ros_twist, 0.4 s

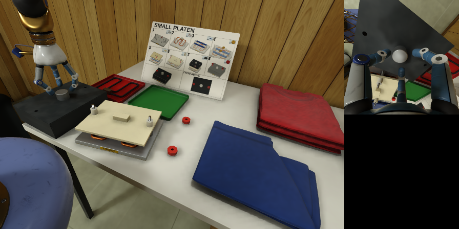R 444 291 105, 0 0 -100, 100 -2 0, 54, tips 0 -35 146, 30 18 146, -30 17 147. Camera 109 -271 416, 74 30 -60, 42 -90 7

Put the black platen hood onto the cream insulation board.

twist: {linear: {x: -0.008, y: -0.003, z: -0.038}, angular: {x: 0.00, y: 0.00, z: -0.03}}
gripper: {position: 0.054}
thumb: {thumb_x: 0.000, thumb_y: 0.000, thumb_z: 0.000}
index: {index_x: 0.000, index_y: 0.000, index_z: 0.000}
middle: {middle_x: 0.000, middle_y: 0.000, middle_z: 0.000}
